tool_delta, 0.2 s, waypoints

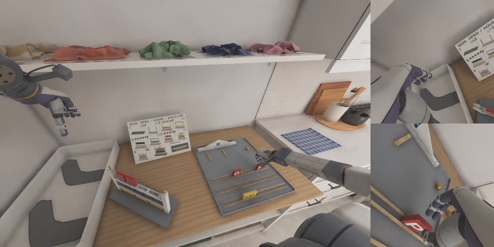R 497 664 510, 30 95 8, -26 0 97, 24, tips 15 28 124, 24 66 125, 6 66 125, -10 40 66, -21 39 60. L -386 234 342, 0 100 0, 37 0 -93, 96, tips 15 12 123, 21 -106 124, 4 -106 125, -13 -107 122, -28 -104 102. Base. Head -22 35. Camera 744, 0 57 82, 100 0 0

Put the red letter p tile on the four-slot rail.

R509500524499500500485t500508500i500493500m500491500r500500500l501500499 L500500500 B500500500 E503502
